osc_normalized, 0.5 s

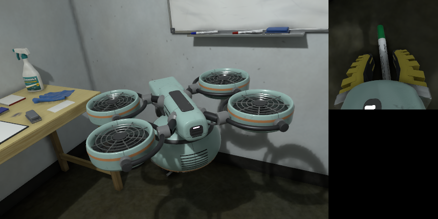R 523 -39 18, 32 -52 -79, -86 -51 -1, 39. Camera -1059 260 1273, 88 -16 -44, -24 -96 -13

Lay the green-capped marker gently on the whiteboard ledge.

[-0.006, -0.002, 0.001, 0.000, 0.000, 0.000, 0.80]
